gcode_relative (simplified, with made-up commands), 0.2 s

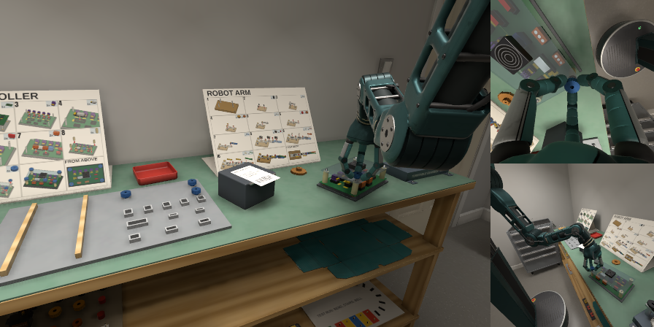R 457 -305 80, 0 0 -100, -63 78 0, 20, tips 0 -18 152, 16 9 152, -16 9 152. Base. Camera -7 290 365, 83 -43 -36, -45 -89 3

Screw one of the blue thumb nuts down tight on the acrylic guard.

G91 G1 X-0.4 Y0.2 Z12.8 A0.0 B0.0 C0.0 S4.8
